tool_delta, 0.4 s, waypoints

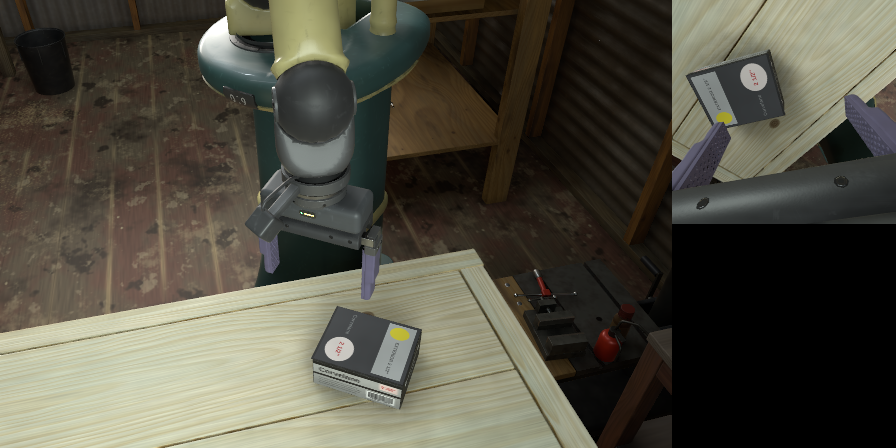R -19 501 508, 0 100 0, -93 0 36, 110. Camera 1520, 0 64 77, 100 0 0

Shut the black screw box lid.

R499499480499499499500
